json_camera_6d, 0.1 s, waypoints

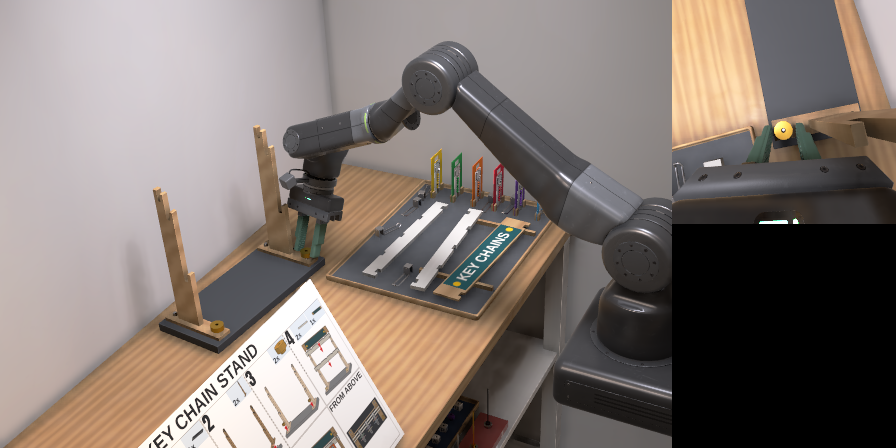R -58 49 2005, -17 95 25, -74 -29 60, 33. Base. Camera 1107, -8 -86 -51
{"arm": {"position": [-0.058, 0.049, 2.005], "rotation": [-0.646, 0.078, -0.760, -0.743, -0.292, 0.602], "gripper": 0.033}, "base": [0.000, 0.000, 0.000]}

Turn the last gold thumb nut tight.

{"arm": {"position": [-0.057, 0.050, 2.003], "rotation": [-0.912, -0.113, -0.394, -0.301, -0.467, 0.831], "gripper": 0.000}, "base": [0.000, 0.000, -0.001]}
